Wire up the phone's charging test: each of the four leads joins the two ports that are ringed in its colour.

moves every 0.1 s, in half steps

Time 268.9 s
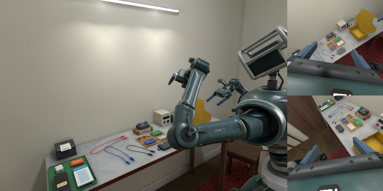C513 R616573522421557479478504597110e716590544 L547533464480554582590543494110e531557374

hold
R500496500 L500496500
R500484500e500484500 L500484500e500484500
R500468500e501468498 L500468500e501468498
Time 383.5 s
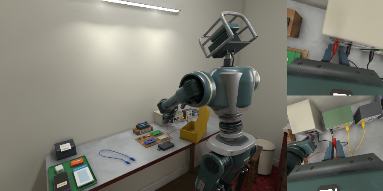C513 R582608603477590536584500554010e669552580 L542639596473587541583500555022e532572506

R501584533497498498500 L510458480503506502500
R501596536 L512434465502508501500
R499598535498498499500 L512414458500512500500
R499594528498498499500 L509402456500516500500
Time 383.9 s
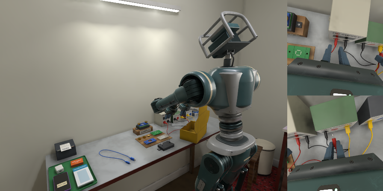C513 R582629611478592534584500554010e666560578 L545623588475586544587500549022e521570501

R498584518498498499500 L503396457500518500500
R498564511 L501400461500518500500
R500542504 L499412464500516500500
R499520502 L501432472500512500500
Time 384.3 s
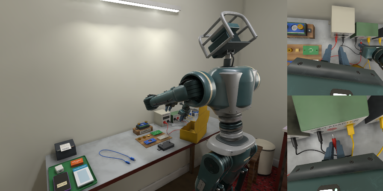C513 R581642613478592533584500555010e662566576 L545603580481586548593500537022e509562496

L500454481500508500500
R500500500 L498478492
hold
L500500500
hold
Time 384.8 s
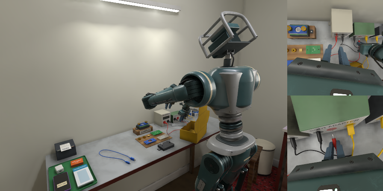C513 R581642613478592533584500555010e662566576 L545598578482586548594500535022e507559495

hold
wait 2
R499498502497500498500e492490505
R498496503492500495500
R498492503488500493500
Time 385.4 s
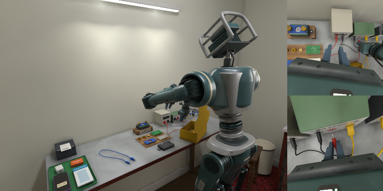C513 R581642613480593530584500555010e660565576 L545598578482586548594500535022e507559495

R498494503487500490500
R500494504487500490500
R498492503486500492500
R499492506488500493500
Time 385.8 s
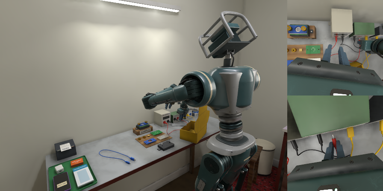C513 R581640614486597521583500555010e655563577 L545598578482586548594500535022e507559495

R496494507492500495500
R495498508
R494500510499500497500
R494500510
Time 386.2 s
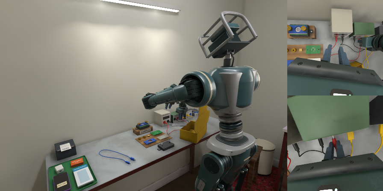C513 R580640615489598516583500555010e651563577 L545598578482586548594500535022e507559495

R494498510
R493498512
R492498514
R492500516
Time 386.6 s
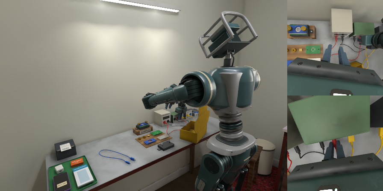C513 R579640617490598516583500555010e648563577 L545598578482586548594500535022e507559495

R492500516
R490500520
R488500523
R488500523
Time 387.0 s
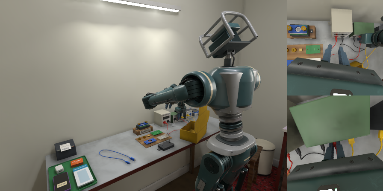C513 R578640618491598515583500555010e646563576 L545598577482586548594500535022e507559495

R487500525
R485500528
R498504503500500500500
hold
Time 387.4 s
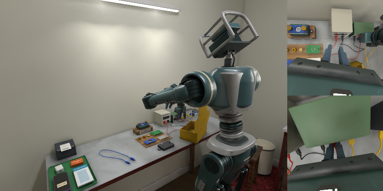C513 R578640618492599513583499555010e645563576 L545598577482586548594500535022e507559495

hold
hold
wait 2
R499502502500500500500
hold
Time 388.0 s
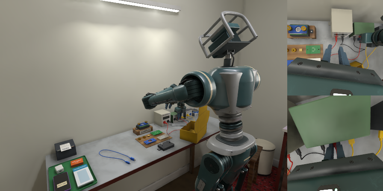C513 R578640618492599513583499555010e645563576 L545598578482586548594500535022e507559495

hold
hold
R500500500
hold
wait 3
